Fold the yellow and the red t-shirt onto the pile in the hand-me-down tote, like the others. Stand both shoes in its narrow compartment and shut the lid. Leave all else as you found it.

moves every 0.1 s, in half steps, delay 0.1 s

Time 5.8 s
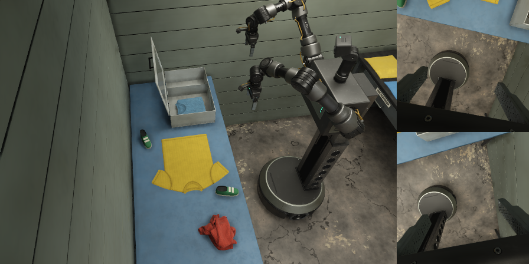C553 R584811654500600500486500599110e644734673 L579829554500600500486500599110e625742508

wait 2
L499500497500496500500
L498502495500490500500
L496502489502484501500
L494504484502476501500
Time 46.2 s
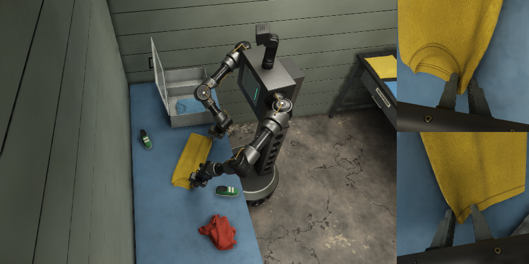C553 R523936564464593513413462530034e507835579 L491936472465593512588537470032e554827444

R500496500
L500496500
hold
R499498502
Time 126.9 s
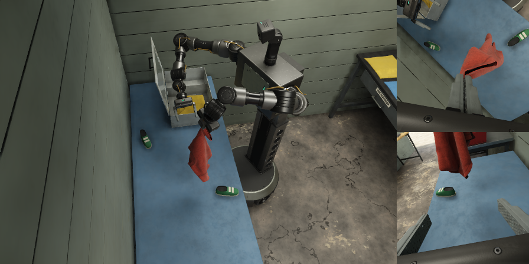C553 R484859547525545414404500472109e474805665 L506785473479593531552537423002e587727461

L500500500
hold
hold
hold
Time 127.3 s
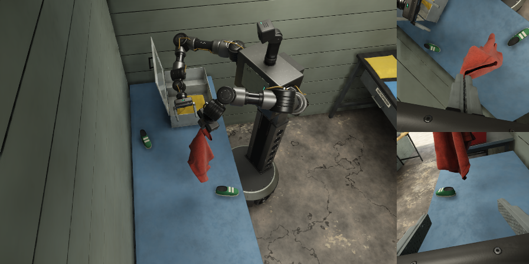C553 R484859547525545414404500472109e474805665 L506785473480593531551537422002e587727461

hold
L502498501
hold
hold
hold
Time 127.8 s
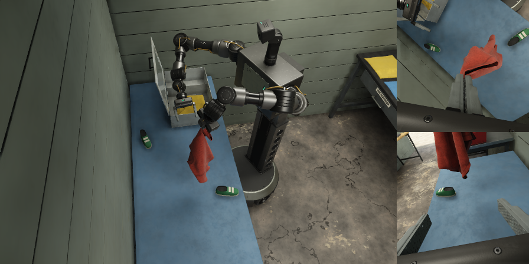C553 R484859547525545414404500472109e474805665 L506785473480593531551537422002e587727461

hold
hold
hold
hold
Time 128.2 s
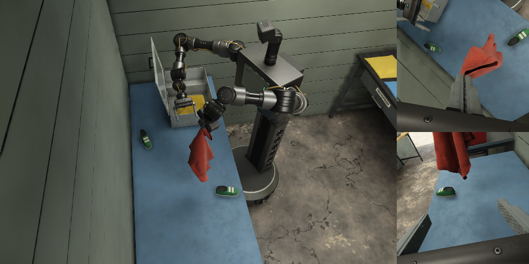C553 R484859547525545414404500472109e474805665 L506785473480593531551537422002e587727461

hold
hold
hold
hold
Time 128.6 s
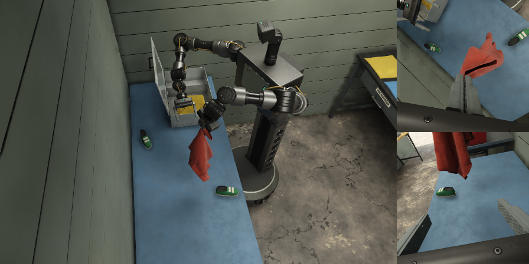C553 R484859547525545414404500472109e474805665 L506785473480593531551537422002e587727461

hold
hold
hold
hold
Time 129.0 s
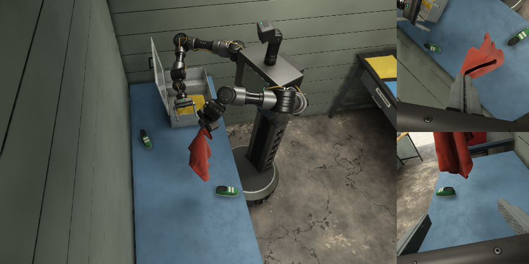C553 R484859547525545414404500472109e474805665 L506785473480593531551537422002e587727461

hold
hold
hold
hold
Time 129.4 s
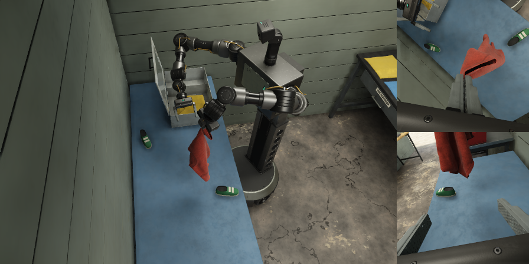C553 R484859547525545414404500472109e474805665 L506785473480593531551537422002e587727461

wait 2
R501496498 L502500501500502500500
R502494496498500499497 L502500501500504500500
R504490491 L504500502500508500500
R505486489496498498500 L505500504500512500500
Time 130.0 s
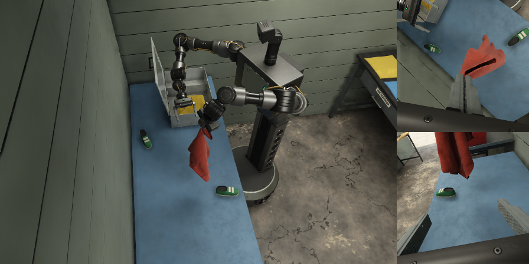C553 R484859546525545414404500472106e474805665 L506785473481593532549537421002e587727462

R507480485495496497495 L505500504500518500500
R507476481493496497490 L506500505500520500500
R508472477493496497500 L506498507499522502500
R508470477493496497495 L507498508499524502500
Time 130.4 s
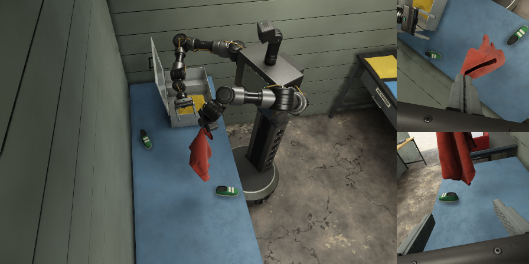C553 R485854542528540413405501470096e473805663 L507785474485593534538537415002e586726463

R510470478492496498500e493492486 L508498506500526500500
R508470477492498498494 L510500507500526500500
R508470477493496497500 L507500508500524500500
R508472477493496497495 L507500508500524500500
